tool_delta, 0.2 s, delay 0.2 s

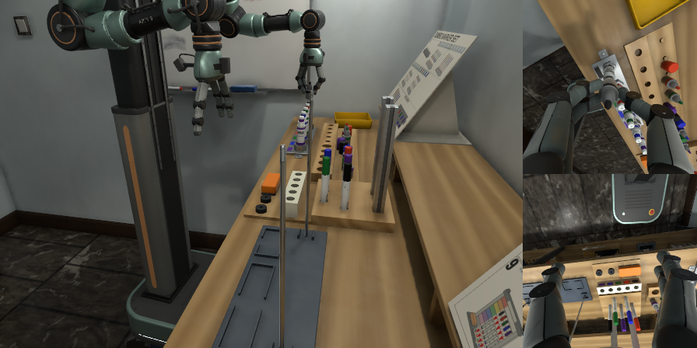R -112 203 762, 0 100 0, 31 0 95, 126, tips 0 -75 146, 12 74 147, -12 74 147. L 175 242 1295, -1 100 0, 75 0 -66, 19, tips 0 19 145, 12 -17 147, -12 -18 146. Base. Camera 1201, -1 41 91, 100 2 0

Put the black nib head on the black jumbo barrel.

R500500500 L502499519500500504485t500491497i500508497m500507498 B500500500
